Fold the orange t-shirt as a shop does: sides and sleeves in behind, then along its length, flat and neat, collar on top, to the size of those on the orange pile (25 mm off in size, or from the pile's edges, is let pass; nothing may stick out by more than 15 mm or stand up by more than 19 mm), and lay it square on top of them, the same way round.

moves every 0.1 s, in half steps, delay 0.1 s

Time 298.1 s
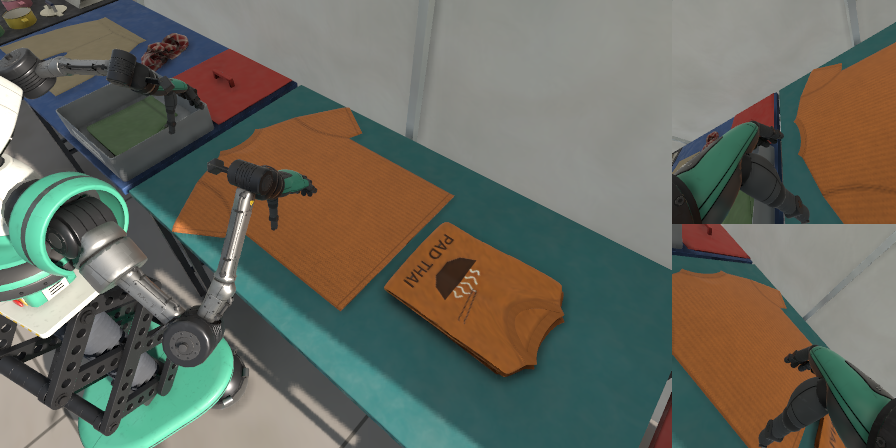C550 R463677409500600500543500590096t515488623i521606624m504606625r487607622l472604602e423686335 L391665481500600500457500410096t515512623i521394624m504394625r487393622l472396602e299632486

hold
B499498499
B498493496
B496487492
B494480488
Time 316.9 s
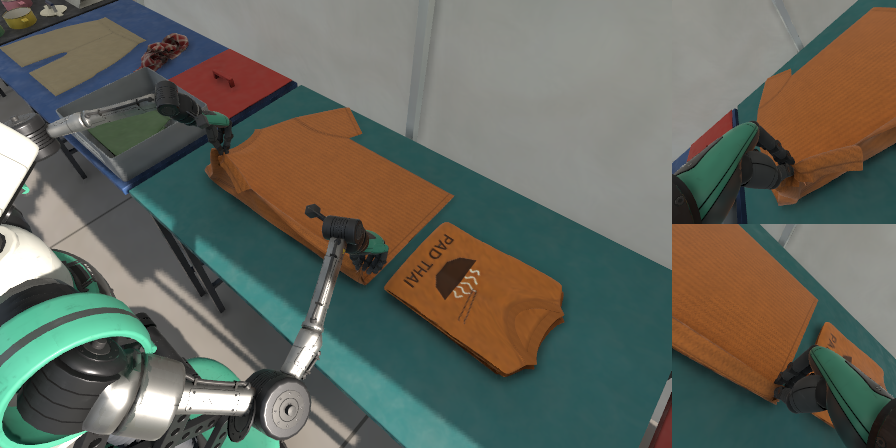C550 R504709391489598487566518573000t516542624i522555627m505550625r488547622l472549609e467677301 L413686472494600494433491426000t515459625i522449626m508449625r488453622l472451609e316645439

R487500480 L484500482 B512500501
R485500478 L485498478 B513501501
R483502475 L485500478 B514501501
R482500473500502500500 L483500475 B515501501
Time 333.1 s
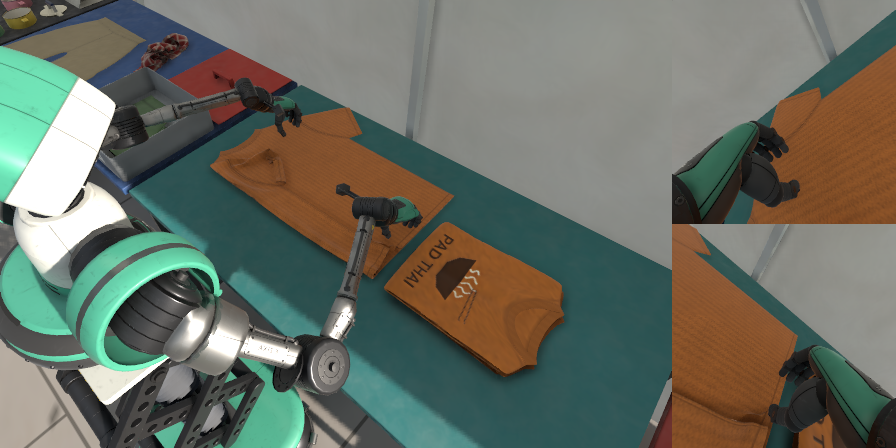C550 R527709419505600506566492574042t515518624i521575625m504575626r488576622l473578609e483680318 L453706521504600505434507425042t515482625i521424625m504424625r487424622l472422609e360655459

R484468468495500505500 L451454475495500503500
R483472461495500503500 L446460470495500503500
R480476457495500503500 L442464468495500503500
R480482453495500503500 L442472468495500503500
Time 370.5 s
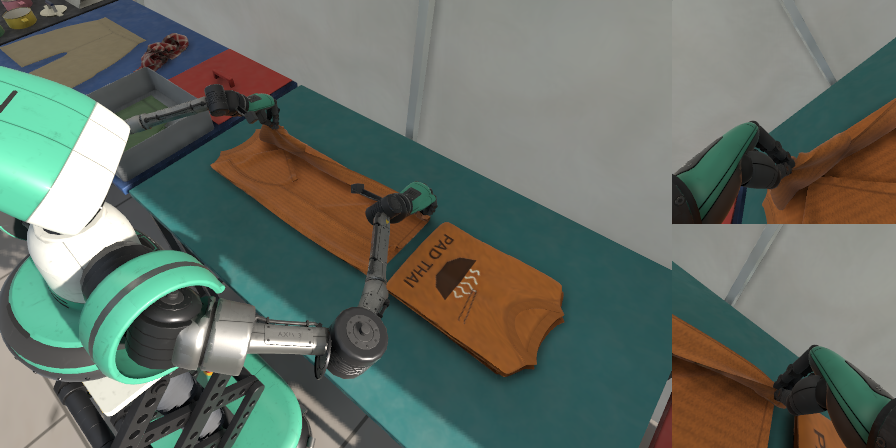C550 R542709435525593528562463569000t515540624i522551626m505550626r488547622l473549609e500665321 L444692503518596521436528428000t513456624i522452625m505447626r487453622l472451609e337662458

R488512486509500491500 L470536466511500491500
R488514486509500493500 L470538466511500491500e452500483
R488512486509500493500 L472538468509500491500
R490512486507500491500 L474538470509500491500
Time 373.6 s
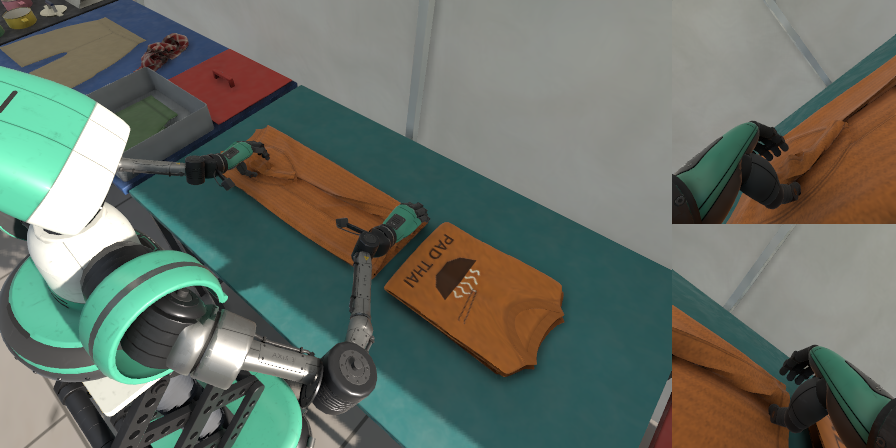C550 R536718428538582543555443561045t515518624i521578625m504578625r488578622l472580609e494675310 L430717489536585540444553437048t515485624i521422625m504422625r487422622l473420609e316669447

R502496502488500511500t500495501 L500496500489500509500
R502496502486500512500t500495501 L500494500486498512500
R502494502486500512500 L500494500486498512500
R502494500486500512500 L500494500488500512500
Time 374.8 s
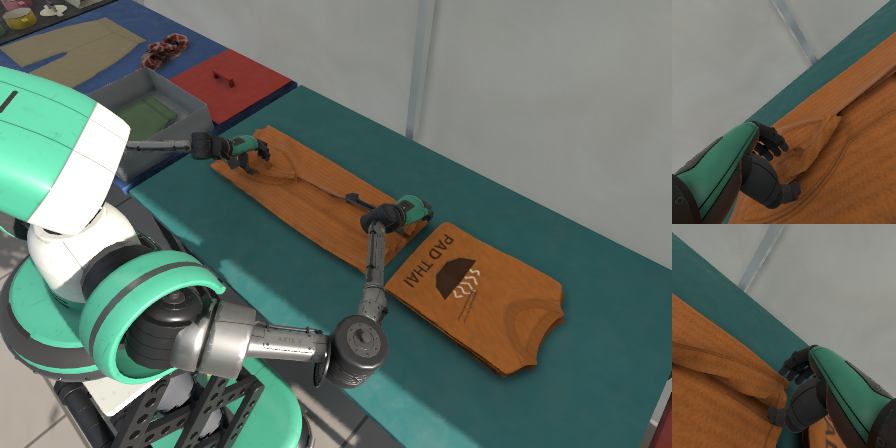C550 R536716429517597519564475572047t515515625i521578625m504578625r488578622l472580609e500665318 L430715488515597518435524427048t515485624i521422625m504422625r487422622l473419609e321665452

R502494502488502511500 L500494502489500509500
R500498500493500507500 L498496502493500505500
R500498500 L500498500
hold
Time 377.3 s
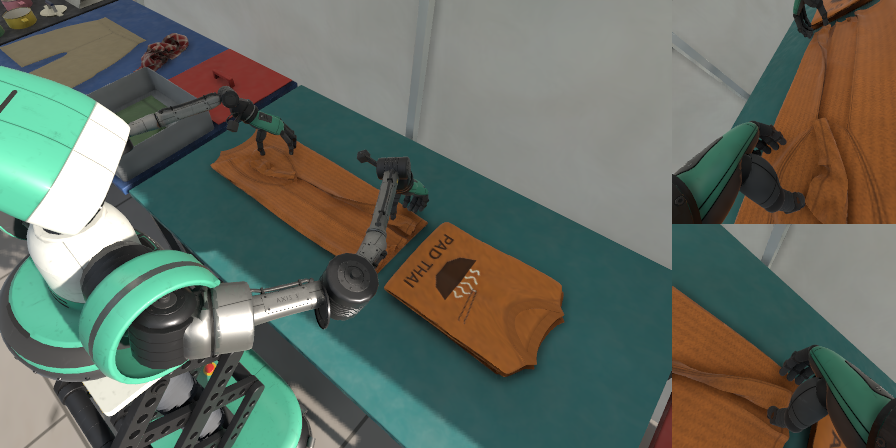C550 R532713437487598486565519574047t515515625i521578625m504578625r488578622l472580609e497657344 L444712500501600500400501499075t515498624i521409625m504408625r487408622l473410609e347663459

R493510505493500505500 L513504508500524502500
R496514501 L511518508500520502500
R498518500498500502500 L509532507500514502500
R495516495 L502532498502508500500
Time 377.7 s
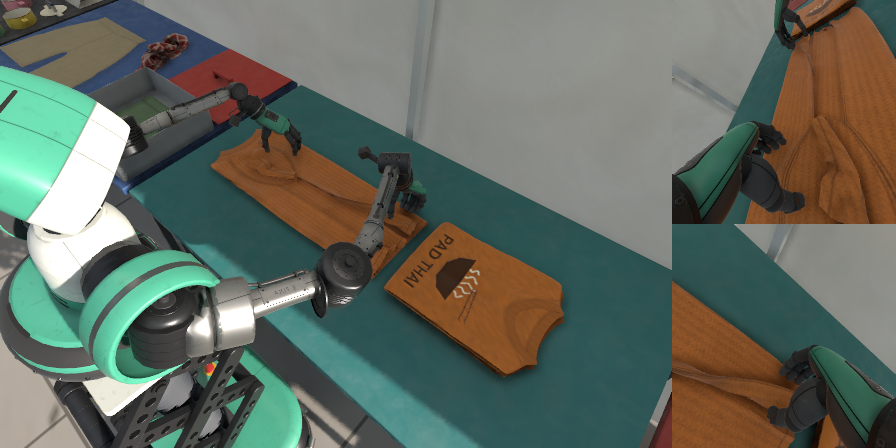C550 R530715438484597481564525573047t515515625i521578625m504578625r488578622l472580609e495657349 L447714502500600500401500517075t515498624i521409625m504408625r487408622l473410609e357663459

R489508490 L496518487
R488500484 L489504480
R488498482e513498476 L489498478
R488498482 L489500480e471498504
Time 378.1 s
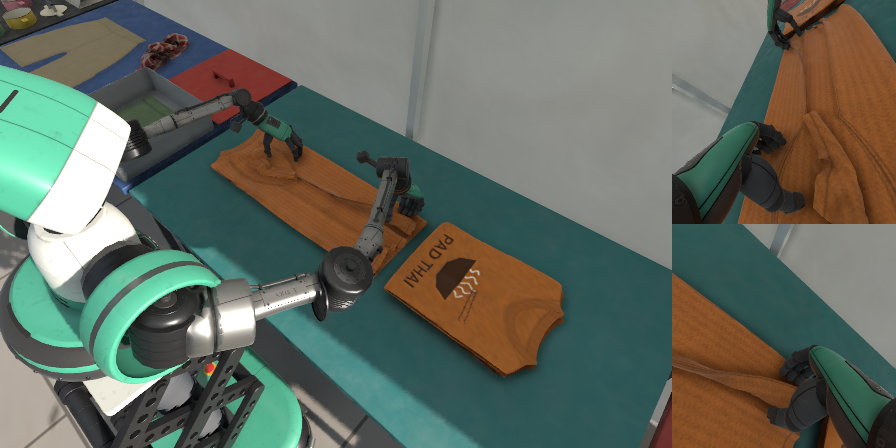C550 R529717437483597481564525572047t515515625i521578625m504578625r488578622l472580609e495658347 L447718500500600500402500521075t515498624i521409625m504408625r487408622l473410609e357665458

R490498482 L489500478
R488498484 L489498480
R490498484 L489498478
R488498484 L489500480
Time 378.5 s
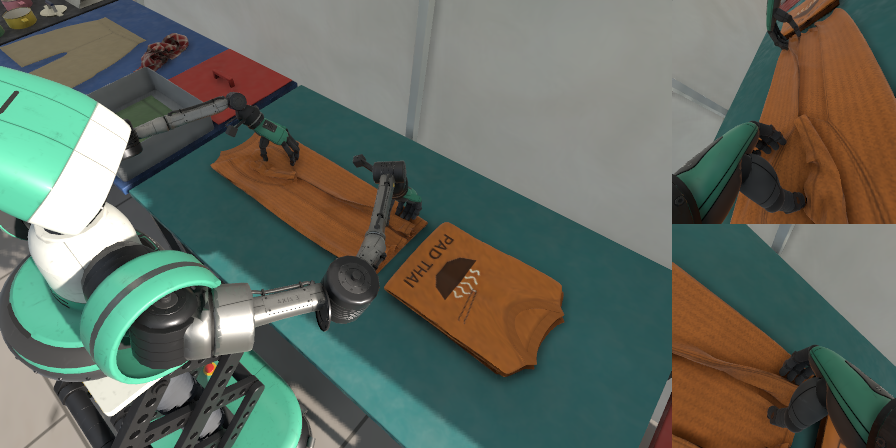C550 R527717433483597481564525572047t515515625i521578625m504578625r488578622l472580609e498658342 L445718496500600501402500520075t515498624i521409625m504408625r487408622l473410609e351664459

R490500482 L489500480
R488500482 L491500481
R490498482 L489500478
R488498482 L489500478
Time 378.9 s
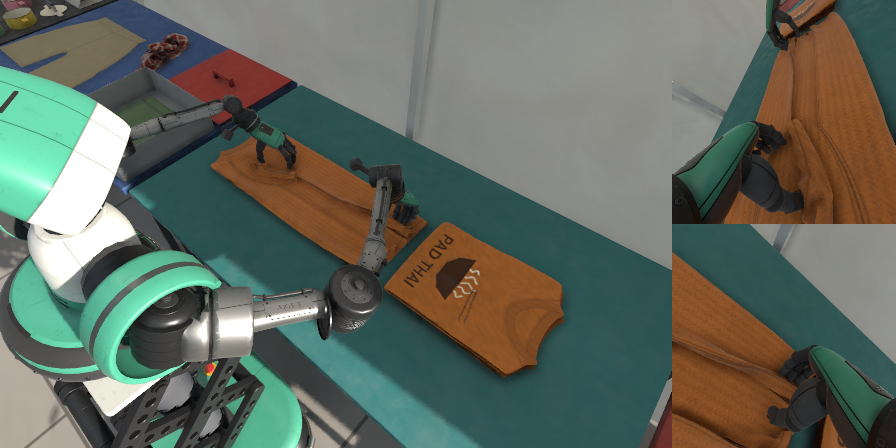C550 R524717430483597481564525572047t515515625i521578625m504578625r488578622l472580609e499659337 L443718492500600501402500520075t515498624i521409625m504408625r487408622l473410609e347665458

R490498482 L489498480
R488498482 L491498479
R490498482 L489500478
R492500487 L492500485
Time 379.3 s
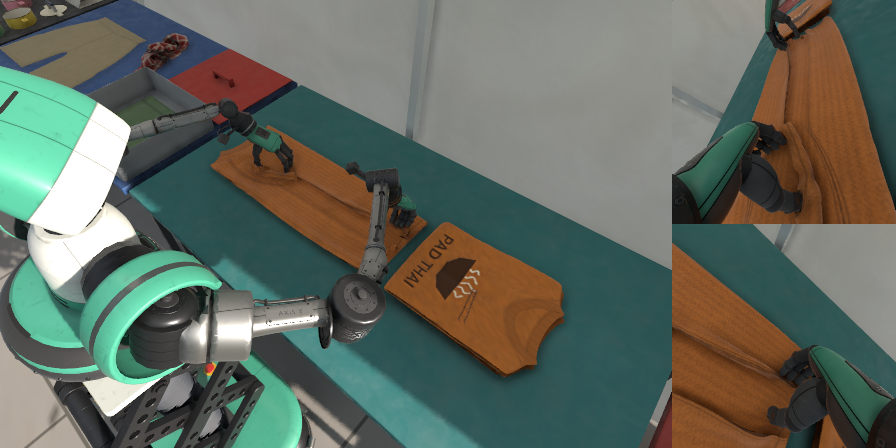C550 R522716426483597481564525572047t515515625i521578625m504578625r488578622l472580609e500659333 L440718488500600501402500520075t515498624i521409625m504408625r487408622l473410609e343665458

R497500494
hold
hold
hold
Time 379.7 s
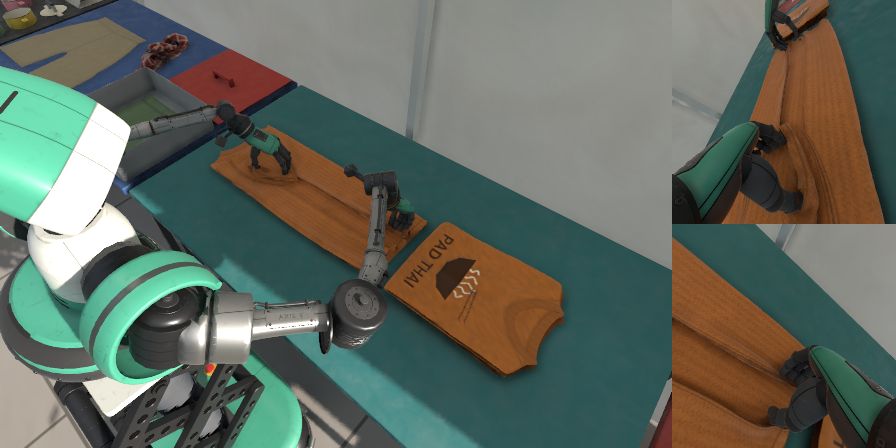C550 R521717424483597481564525572047t515515625i521578625m504578625r488578622l472580609e500659331 L439718486500600501402500520075t515498624i521409625m504408625r487408622l473410609e341665458

R495498491 L492498483
R488498482 L485498466498500500500
R487498476498502500500 L482498455
R487496476 L484498455
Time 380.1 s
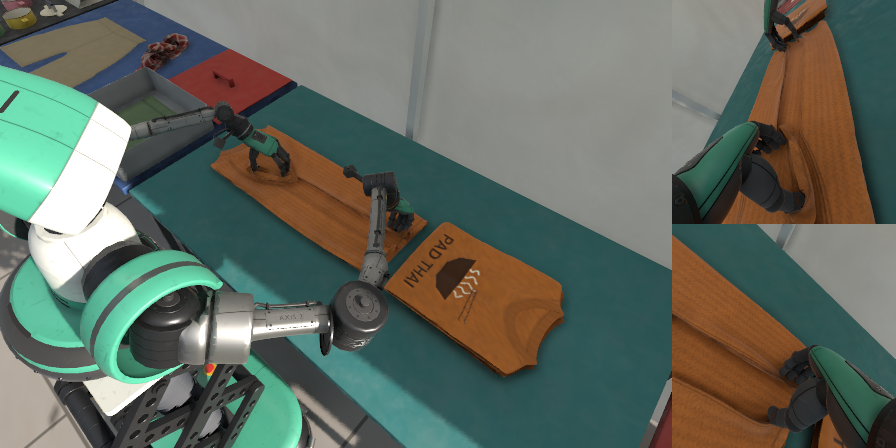C550 R520717423483597481564525572047t515515625i521578625m504578625r488578622l472580609e501659329 L438718483500600500402500520075t515498624i521409625m504408625r487408622l473410609e338665458

R489496478500500500500 L486498456
R493494481 L488500454
R494486485502500498500 L490498456
R495478489505500497500 L492496456
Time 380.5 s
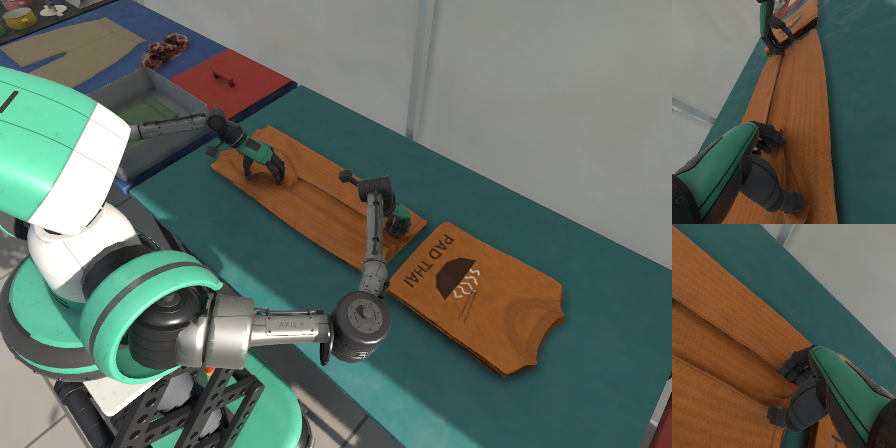C550 R518716419483597481564525572047t515515625i521578625m504578625r488578622l472580609e501659325 L435718474500600500402500520075t515498624i521409625m504408625r487408622l473410609e332664456

R495472491505500497500 L491480464500498500500
R497472492505500497500 L492468471500494500500
R497472492505500495500 L494460485500490500500
R499474490505500495500 L497464494498488500500
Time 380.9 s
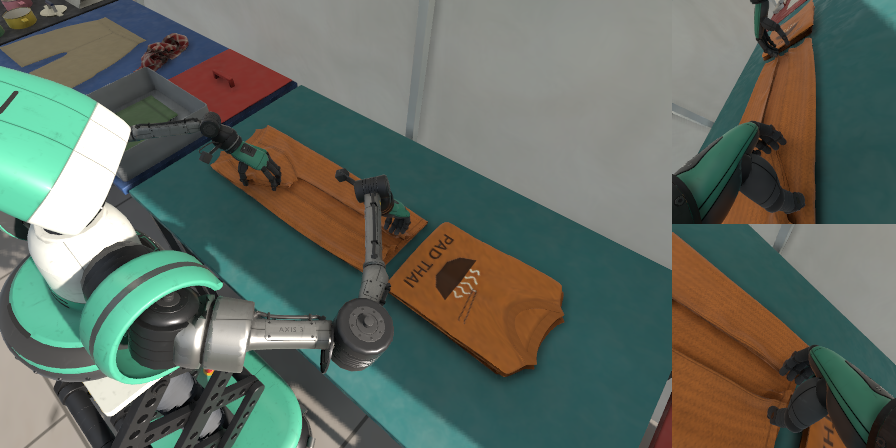C550 R517711417486598484565522573047t515515625i521578625m504578625r488578622l472580609e502658321 L433715466500600500402500518075t515498624i521409625m504408625r487408622l473410609e328662456

R499476490505500497500e504484482 L498466500500486500500e492480503
R499476490505500497500 L498468502500484500500
R499476490505500497500 L498466502500484500500
R499476490505500495500 L495470505500484502500
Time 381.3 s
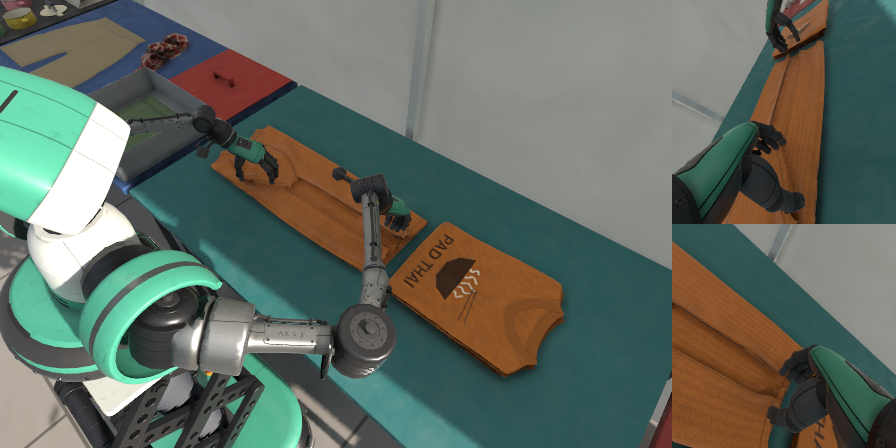C550 R517706415489599487566517573047t515515625i521578625m504578625r488578622l472580609e503655317 L433708466500600500400500509075t515498624i521409625m504408625r487408622l473410609e326659456

R502476488505500495500 L493470505500484500500
R504476488505500497500 L493472507500484500500
R506476487505500497500 L491470509500484500500
R504478486505500497500 L490472513500484500500
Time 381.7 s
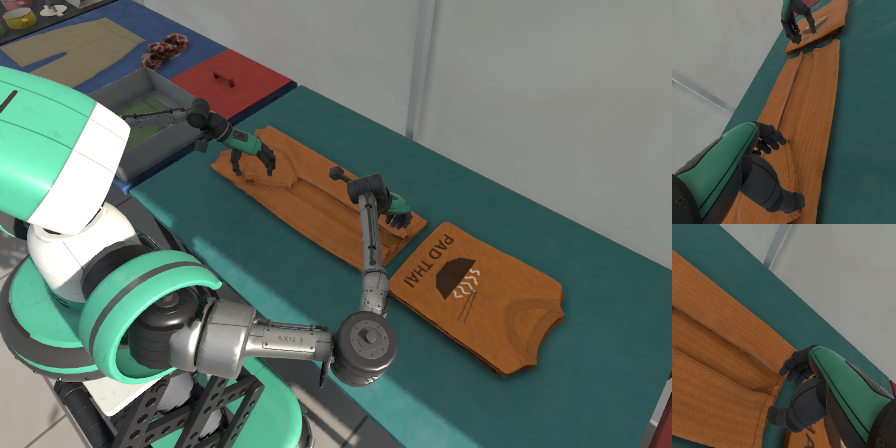C550 R518701413492599491566512574047t515515625i521578625m504578625r488578622l472580609e503654313 L432702467500600500400500497075t515498624i521409625m504408625r487408622l473410609e324656456

R506478487505500495500 L490474513500486500500
R506478487505500495500 L490474515500486500500
R508476485505500497500 L489476519500484500500
R506478485505500497500 L487478520500484500500
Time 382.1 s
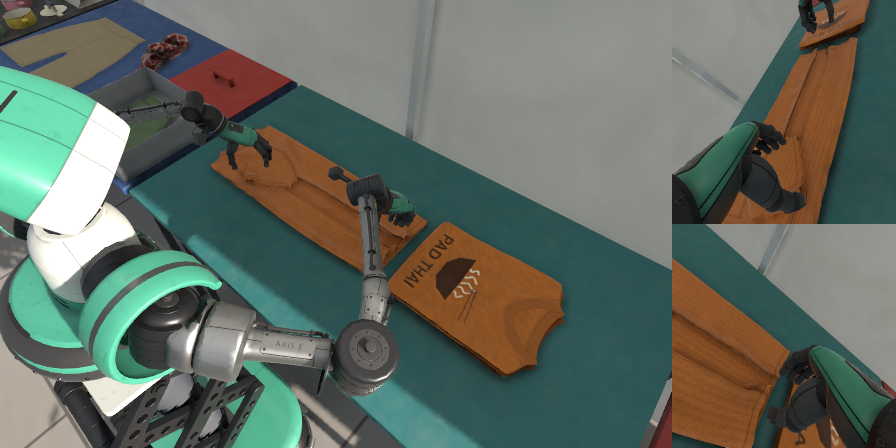C550 R519697410496600494567507574047t515515625i521578625m504578625r488578622l472580609e503652309 L430696469500600500401500487075t515498624i521409625m504408625r487408622l473410609e322654456

R508478485505500497500 L487478524500484500500
R508478485505500495500 L486478526500484500500
R510478483505500495500 L486482530500484500500
R510480483505500497500 L488484531500486500500
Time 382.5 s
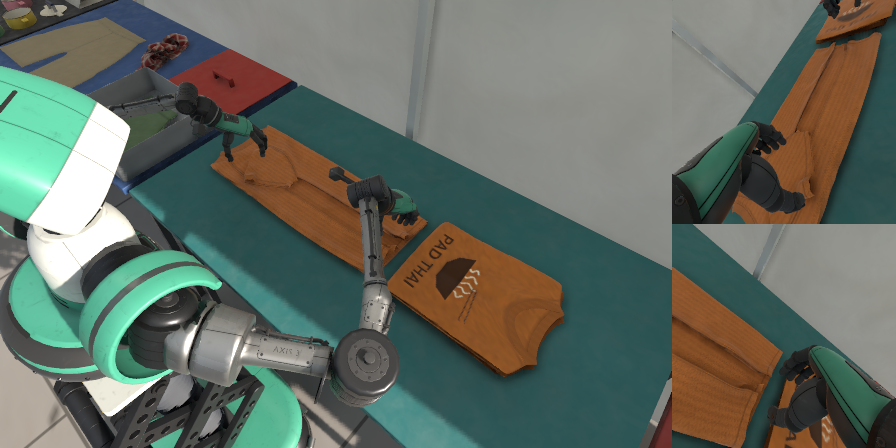C550 R521692407498600497567503574047t515515625i521578625m504578625r488578622l472580609e503650304 L427692474500600500403500475075t515498624i521409625m504408625r487408622l473410609e320652456

L491490521500490500500
hold
R500500500
L500500500
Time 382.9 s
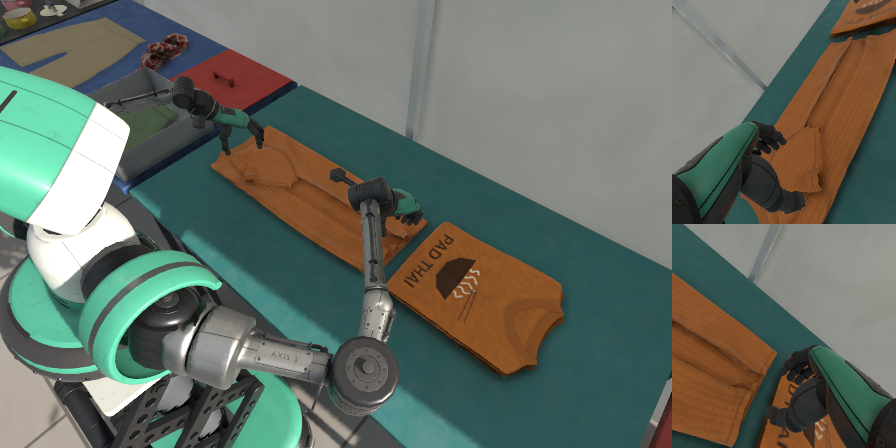C550 R522690405500600499567501574047t515515625i521578625m504578625r488578622l472580609e503649301 L425690478500600499405500468075t515498624i521409625m504408625r487408622l473410609e319651456

hold
R500496500 L500498500
R500496500502500498500e502504498 L500496500e501504504
R500496500e504512499 Le501512506
R500500500500500500500e506522501 Le503522508
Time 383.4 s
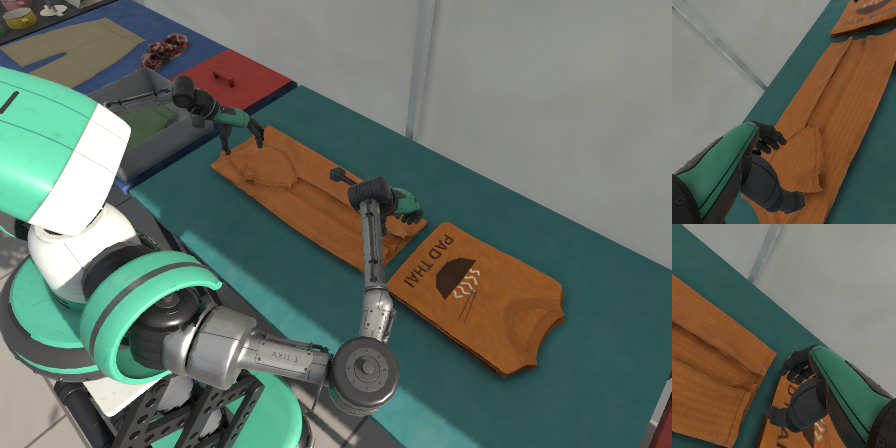C550 R522690405500600500567500574047t515515625i521578625m504578625r488578622l472580609e503649301 L425690479500600500405500469075t515498624i521409625m504408625r487408622l473410609e319651456

Re507526505 Le503526508
Re509530505 Le505530511
Re509534505 Le507532511
Re509534505 Le507534511
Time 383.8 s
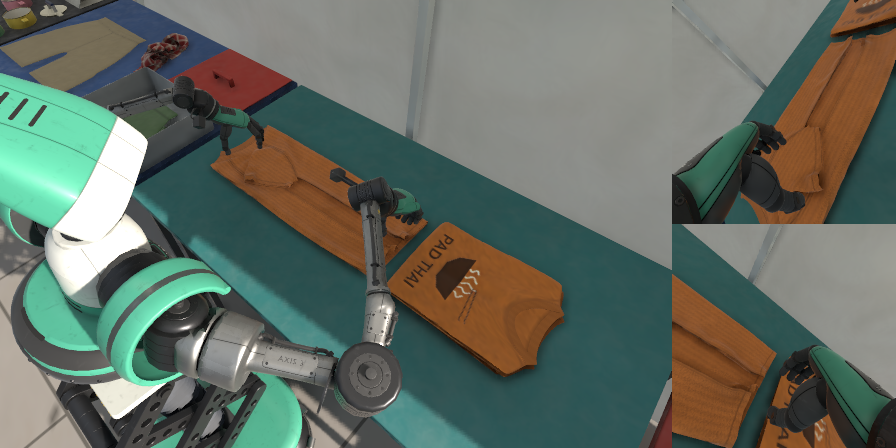C550 R522690405500600500567500574047t515515625i521578625m504578625r488578622l472580609e504654302 L425690478500600499405500469075t515498624i521409625m504408625r487408622l473410609e320656457

R500496500e509528505 L500498500e507530509
R498500500e507524505 Le507524509
R498500500e506516503 L500500500
hold
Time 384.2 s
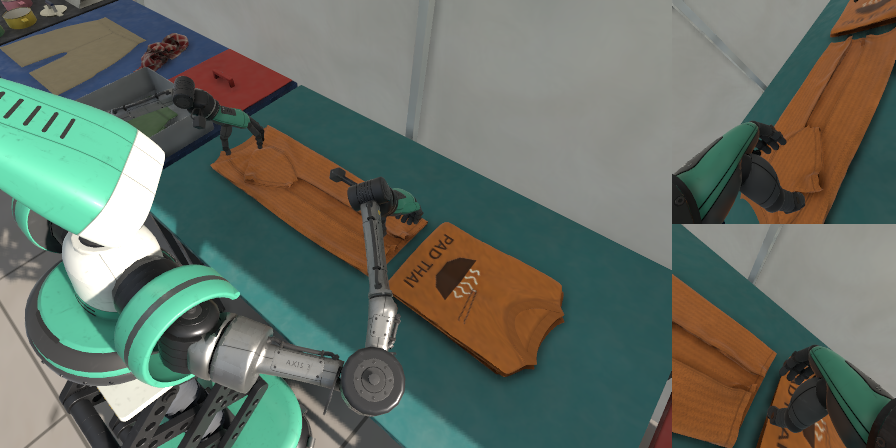C550 R522690405500600500567500574047t515515625i521578625m504578625r488578622l472580609e506661303 L425690479500600500405500469075t515498624i521409625m504408625r487408622l473410609e321662459

hold
hold
L500502498
R500502500
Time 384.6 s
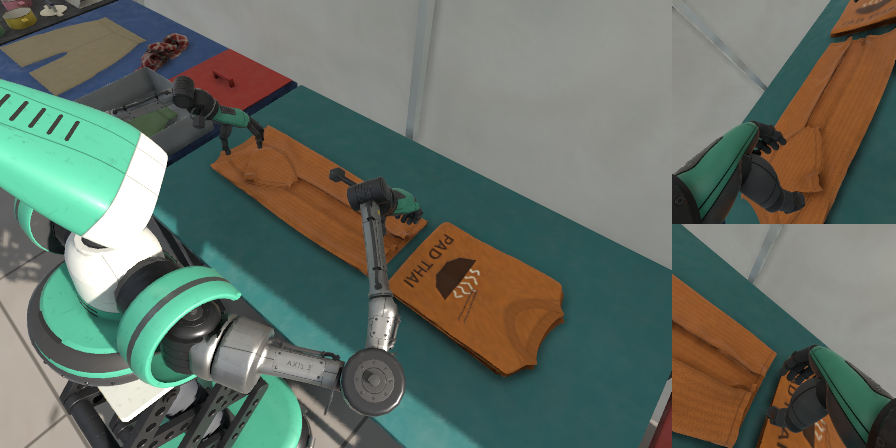C550 R522690405501600500567500574047t515515625i521578625m504578625r488578622l472580609e506661303 L425690479500600500405500469075t515498624i521409625m504408625r487408622l473410609e321663460

hold
R498500502
R493500505500498500500 B501499497
R486500510 B503498494
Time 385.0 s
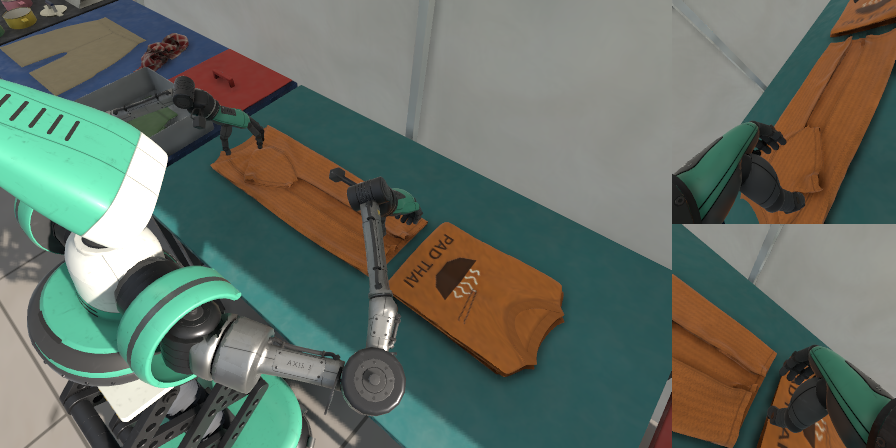C550 R522690405500600500567500574047t515515625i521578625m504578625r488578622l472580609e506661303 L425690478500600500405500469075t515498624i521409625m504408625r487408622l473410609e321663460

R482500516500496500500 B505496491
R477502521500494502500 B506495488
R470502528500494502500 B508494485
R463500531500492500500 B509494482
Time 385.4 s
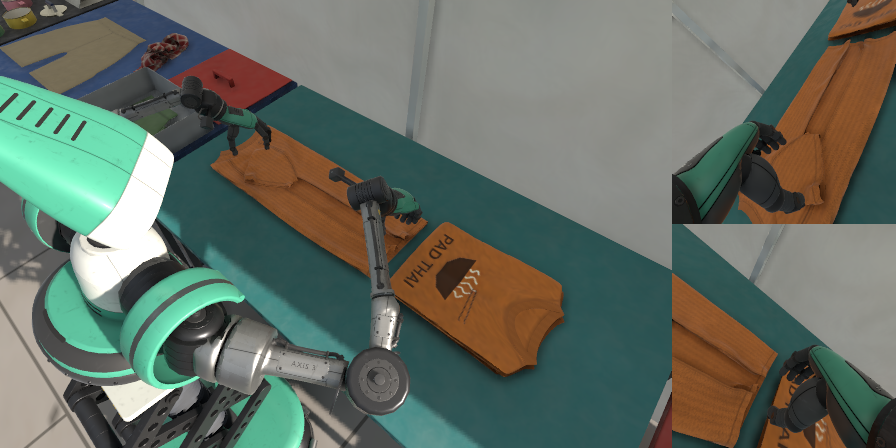C550 R522690405500600500566500575047t515515625i521578625m504578625r488578622l472580609e508662304 L432690478500600499404500471075t515498624i521409625m504408625r487408622l473410609e326663461

R457500534500492500500 B510493480
R454500538500492500500 B510492478
R450500537500490500500 B511491477
R450500539500490500500 B512490476
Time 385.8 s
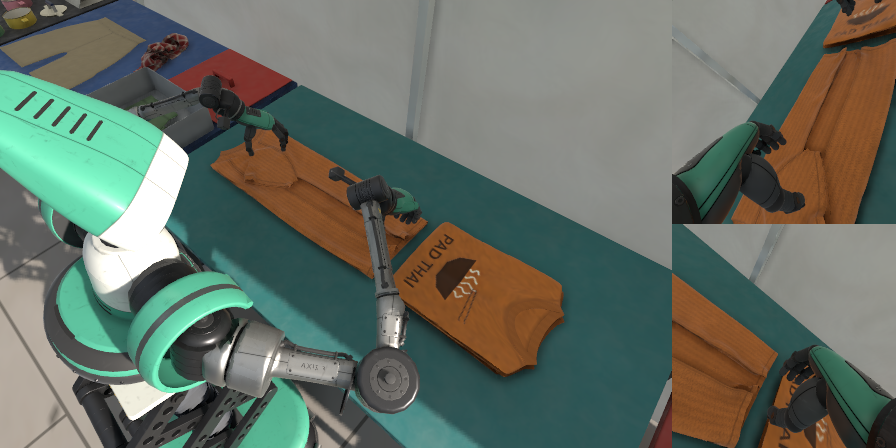C550 R522690406500600500567500574047t515515625i521578625m504578625r488578622l472580609e512664305 L444690476500600499403500477075t515498624i521409625m504408625r487408622l473410609e337663465

R450500539500490500500 B512490476
R450500541500490500500 B512491476
R450500539500490500500 B511492477
R452498538502492500500e503498537 B511492478
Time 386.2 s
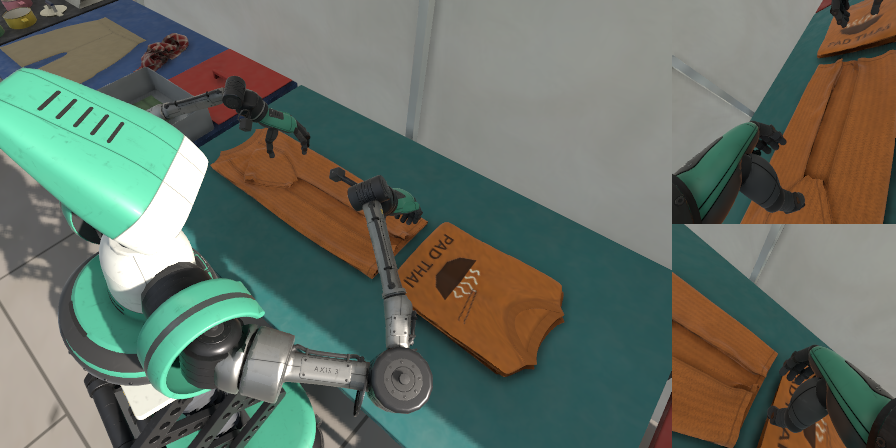C550 R522690406500600499566500575047t515515625i521578625m504578625r488578622l472580609e516665305 L459690472500600500401500484075t515498624i521409625m504408625r487408622l473410609e351663469

R457498534500492500500 B510492479
R462498529500492500500 B509493481
R468502526500494500500 B508494484
R473500522500494500500 B507495487
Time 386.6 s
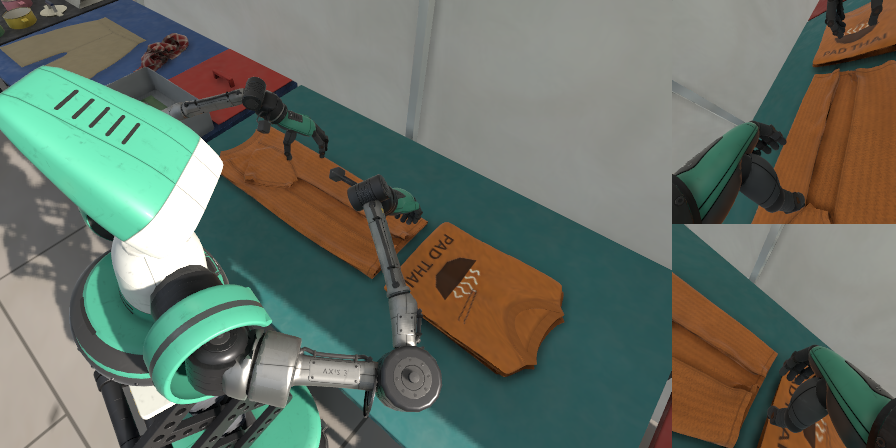C550 R522690405500600499567500575047t515515625i521578625m504578625r488578622l472580609e520665306 L471690468500600500401500489075t515498624i521409625m504408625r487408622l473410609e364663472

R477498519 B505496490
R486498512 B503497493
R491498505 L498498500
hold
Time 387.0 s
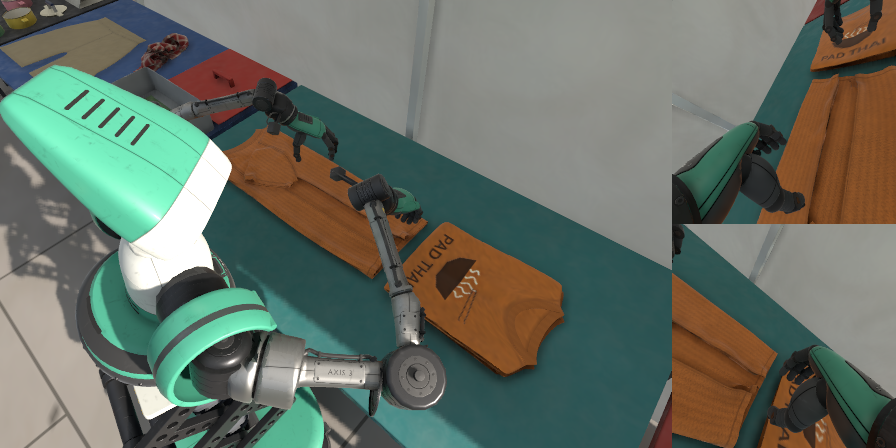C550 R522690406500600499567500574047t515515625i521578625m504578625r488578622l472580609e522666306 L477690466500600499400500492075t515498624i521409625m504408625r487408622l473410609e371663473

hold
hold
hold
hold
R499500496500492500500 L511500493500504500500t500496500i500504500m500504500r500503500l499503500
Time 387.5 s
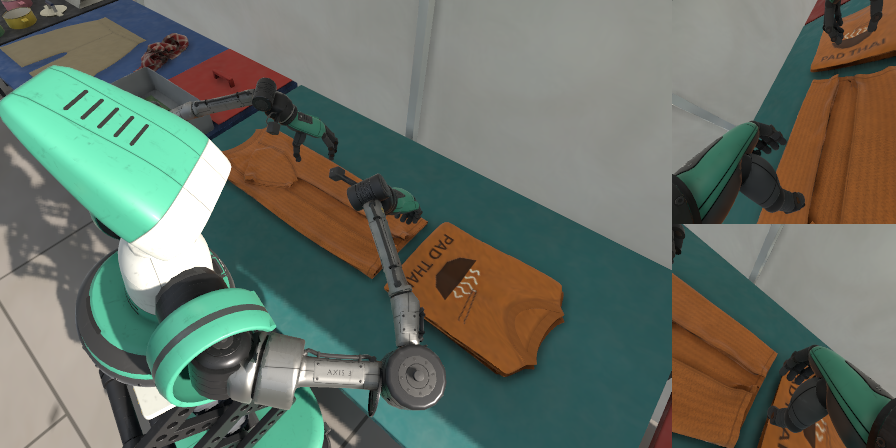C550 R522690406500600499567500574047t515515625i521578625m504578625r488578622l472580609e522666306 L477690466500600499400500492075t515498624i521409625m504408625r487408622l473410609e371663473

R495500493500484500500 L522500489500508500500t500490500i500510500m500510500r500509500l499509500
R493502489500480500500 L530500486500512500500t500488500i500513500m500512500r500511500l499509500
R493502489500478500500 L534500485500514500500t500496500i500502500m500501500r500507500l500501499
R493502489500474500500 L537500483500516500500t501482498i499509499m500504499r500506500l500501499
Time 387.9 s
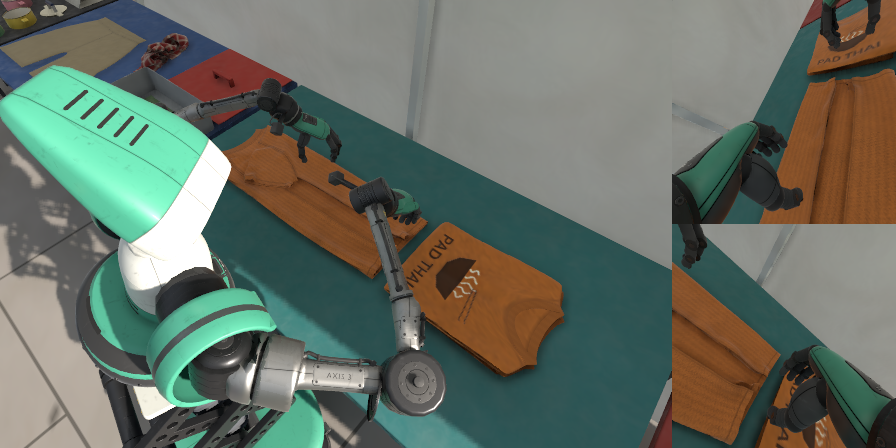C550 R521690404500600499560500580047t515515625i521578625m504578625r488578622l472580609e521666304 L480690465500600499400500497058t515490624i521417625m504417625r487415622l473419610e375665473

R491504489500470500500 L539500479500516500500t500498500i500503500m500504500
R490506486500468500500 L543502478500516500500t500498500i500504500m500505500
R490506486502468502500 L547504478502518498500t500498500i500502500m500501500
R490508486502466502500 L550506477502520498500t500501500i500499500m500501500
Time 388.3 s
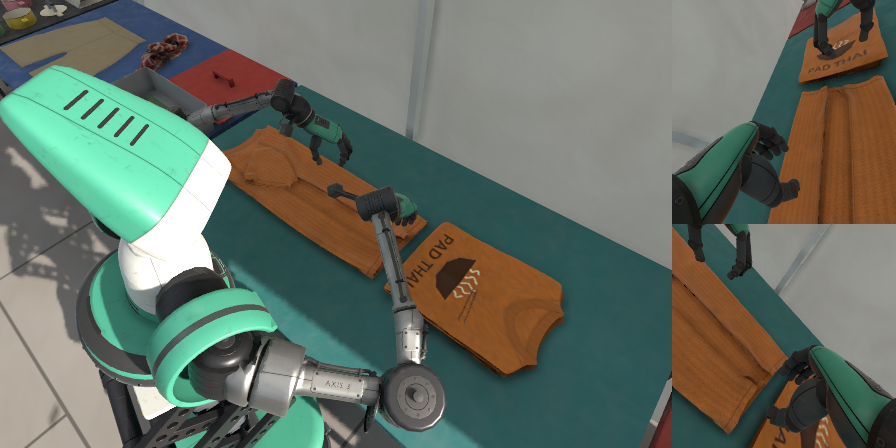C550 R520691402501600499543500590047t515515625i521578625m504578625r488578622l472580609e521667299 L488690461499600499400500508046t515483624i521423625m504421625r487421622l473420609e385668474

R489510488500464500500 L550506477500520500500t500501500
R487510490500462500500 L552506475500522500500i500499500
R487512492500462500500 L554508475500522500500
R487514492500460502500 L554510473500522498500
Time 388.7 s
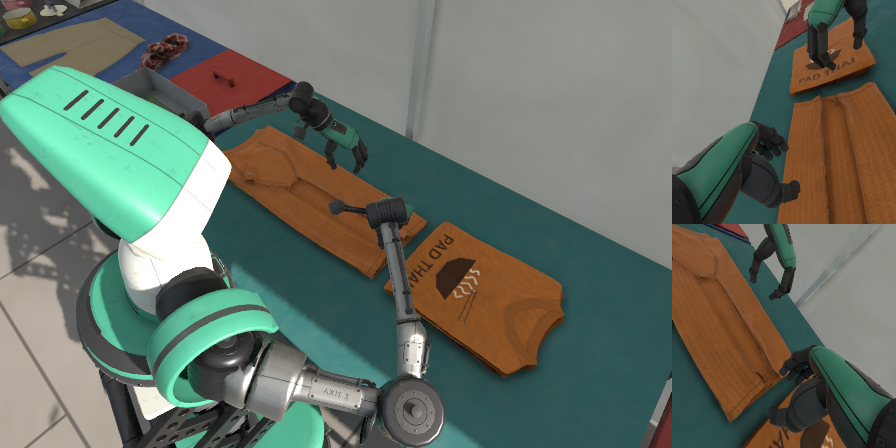C550 R517693400501600500519500598047t515515625i521578625m504578625r488578622l472580609e519668295 L499692456499600500402500522046t515483624i521422625m504422625r487421622l473420609e397671472

R489514494500460500500 L556510474500522498500
R488516496500460500500 L556510474500524498500
R488516498500460500500e499504504 L554512475500522500500
R488516498500460502500e501504508 L552512475500520500500
